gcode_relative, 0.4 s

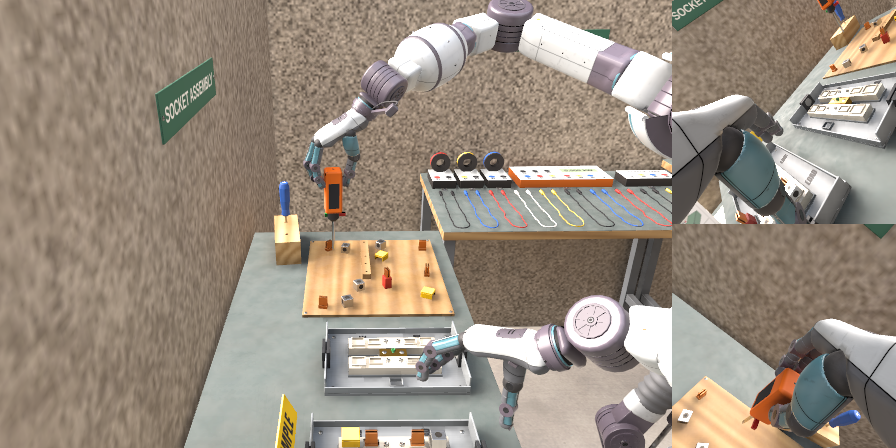R 820 -186 1142, 4 0 -100, 98 21 4, 37, tips 21 29 153, 34 86 155, 9 86 155. L 557 345 971, 31 -4 -95, -84 45 -30, 119, tips 21 14 152, 30 -130 154, 6 -130 154. Base. Camera 698 1068 1592, 9 -91 -41, -100 -9 -1

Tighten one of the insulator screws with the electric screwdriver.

T1 G91 G1 X-51.5 Y76.2 Z-0.6 A-0.6 B-0.3 C-0.1 S21.6
